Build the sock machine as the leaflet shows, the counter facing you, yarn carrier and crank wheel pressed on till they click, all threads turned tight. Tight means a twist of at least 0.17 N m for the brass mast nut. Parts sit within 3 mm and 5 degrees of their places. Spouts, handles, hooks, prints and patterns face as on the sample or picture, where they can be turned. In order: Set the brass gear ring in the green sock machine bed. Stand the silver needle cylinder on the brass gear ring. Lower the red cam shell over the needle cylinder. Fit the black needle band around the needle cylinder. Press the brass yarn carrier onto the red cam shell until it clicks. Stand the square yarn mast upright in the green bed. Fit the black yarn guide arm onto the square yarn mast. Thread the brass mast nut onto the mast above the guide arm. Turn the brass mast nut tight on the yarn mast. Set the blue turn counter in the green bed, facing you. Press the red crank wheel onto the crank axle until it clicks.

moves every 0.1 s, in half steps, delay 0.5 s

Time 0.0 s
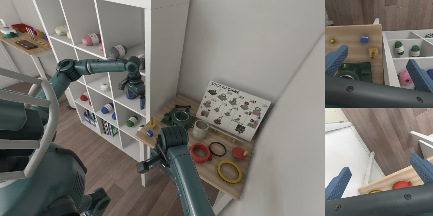C541 R510633309501600500435501576110e524590238 L470636412499600500435500576110e396592414

hold
R491508506
R479522516
R464540528
R450556538
R443562542
R443564542e505500567
R451554535e502500562
R463538526e501502545
R479522514501500502500
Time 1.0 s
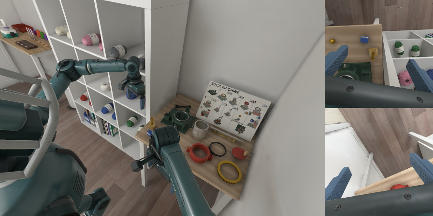C541 R502642315501600500435501576110e526591245 L470636412499600500435500576110e396592414

R491508506
hold
hold
hold
R500496500 L500496500
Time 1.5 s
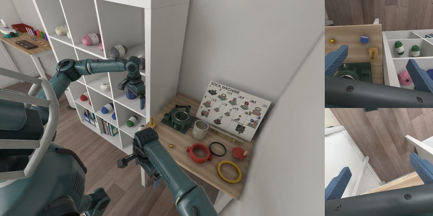C541 R491654324501600499435501576110e527591259 L470636413499600500435500576110e396592414

R500488500e500488500 L500488500e500488500
R500478500e500476500 L500476500e500476500
R500466500e500464500 L500466500e500466500
R500456500e499458498 L500458500e500460500
R500448500e499454498 L500448500e501454498
R500454500e499458498 L500452500e502456499
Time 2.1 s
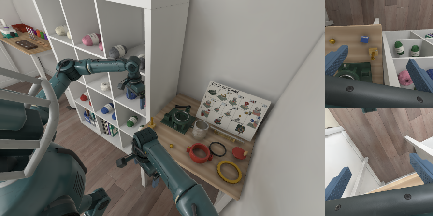C541 R491653324501600500435501576110e527590259 L470635413499600500435500576110e396591414

R500456500e500458500 L500456500e500458500
R500458500e500458500 L500460500e500458500
R500458500e500458500 L500458500e500458500
R500460500e500460500 L500458500e500460500
R500462500e500460500 L500460500e500460500
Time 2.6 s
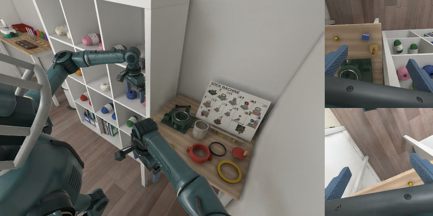C541 R491641324501600500435501576110e526579259 L470623412499600500435500576110e396580414

R500462500e500460500 L500462500e500460500
R500460500e500460500 L500460500e500460500
R500460500e500460500 L500462500e500462500
R500462500e500462500 L500464500e500462500
R500464500e500462500 L500464500e500462500
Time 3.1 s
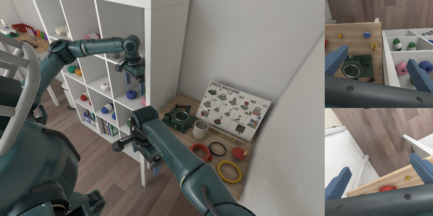C541 R491630324501600500435501576110e526568259 L470611412499600500435500576110e396569414

R500462500e500462500 L500462500e500462500
R500462500e500464500 L500462500e500464500
R500466500e500466500 L500466500e500464500
R500466500e500466500 L500466500e500464500
R500468500e501466502 L500468500e501466502
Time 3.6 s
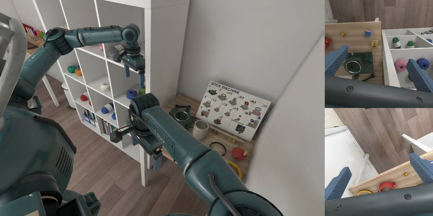C541 R491619324501600500435501576110e526557259 L470601413499600500435500576110e396558414

R500478500e502468501 L500478500e499470502
R500492500 L500490500
R500498500
hold
hold
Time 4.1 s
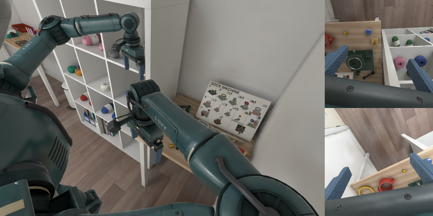C541 R491609324501600500435501576110e526547259 L470591412499600500435500576110e396548414

hold
hold
B502499504
B508497514
B515495525
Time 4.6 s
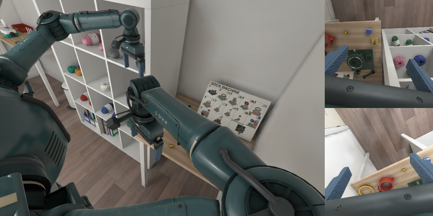C541 R491608324501600500435501576110e526545259 L470590412499600500435500576110e396546414

B521492536
B526490546
B531489555
B536488562
B540487569
B543486574
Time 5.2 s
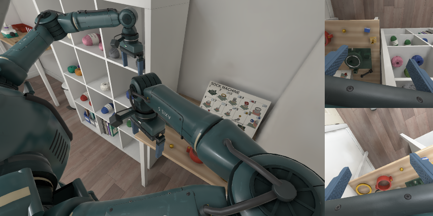C541 R493608330501600500431501572110e534545270 L468590417500600500431500573110e393546415

B544486577
B544486577
B544486577
B543486575
B542486572
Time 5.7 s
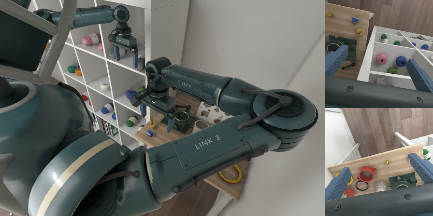C541 R500608357501600500416501554110e555545311 L455590436500600500416500555110e382546418

B538487566
B534488560
B529490551
B524492542
B518494531
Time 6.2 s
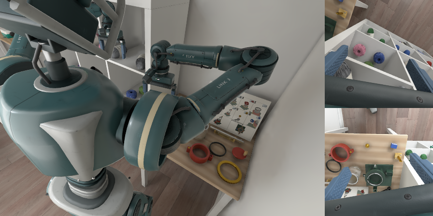C541 R500608393501600500404501528110e565545363 L434590456500600499404500528110e369546417

B511496520
B505498509
hold
hold
hold
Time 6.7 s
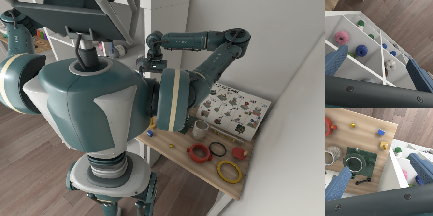C541 R493608417501600500400501508110e564545398 L416590466500600499400500509110e361546414

hold
R504514493494514508460
R506528484486528518460
R508538483481542530460
R508540492478550541460
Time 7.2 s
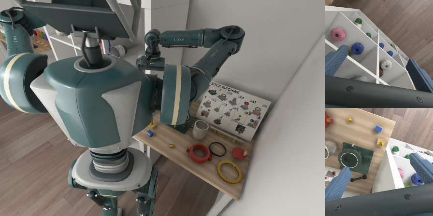C541 R492608420501600500400501506110e563545400 L414590466500600499400500506110e361546414

R510540506481552548460
R512540524489554552460
R519540543494554555500e558556413
R526540559499554554500
R532544574503558551500
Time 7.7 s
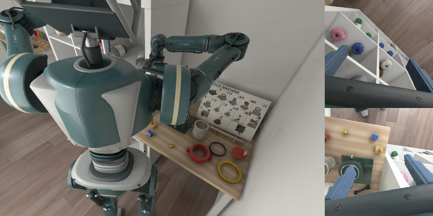C541 R493615417482598491406486530082e574555393 L414590466500600499400500506110e361546414

R535550586502562549500
R534552590502564547500
R529550589497562544500
R523548579490562542500
R513542567485560539500
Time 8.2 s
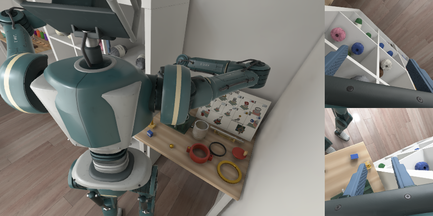C541 R498626427435576506449451571038e588571372 L414590466500600499400500506110e361546414

R510536553479558540500
R511530541476556543500
R514522529475556546500
R522514521474556544500
R530510511472554544500
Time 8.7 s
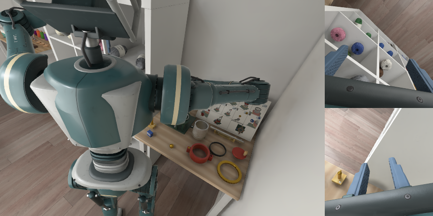C541 R507640449425547547519447582038e588584369 L414590466500600499400500506110e361546414

R538506503473554546500
R550504495475554548500
R561502488475556548500
R574502481475556546500e483534426
R582502473477558547500e484526422
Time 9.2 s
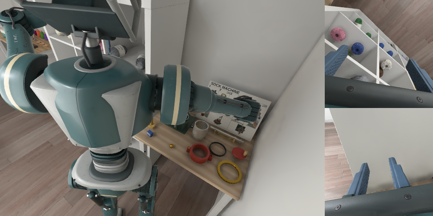C541 R512646458442534574574484565038e585602360 L414590466500600499400500506110e361546414

R589502462479558547500e483516420
R594502455481558546500e483510420
R598504446481560546500e479506419
R600506439483560546500
R600508431484560543500
